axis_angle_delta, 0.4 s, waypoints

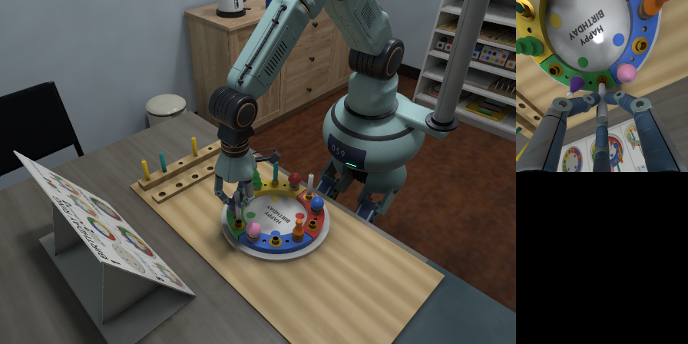R 519 13 129, 0 -1 -100, 87 49 -1, 8, tips 0 -11 145, 11 6 146, -11 6 146. Base. Camera 934 518 744, -54 -56 -63, -72 69 0

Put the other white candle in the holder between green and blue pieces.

position: 0.1 -0.1 -0.4; rotation: 0.81 -0.53 0.25 0.3; gripper: 0.0; thumb: 0.0 0.7 -0.4; index: -1.0 -0.5 -0.5; middle: 1.0 -0.5 -0.5
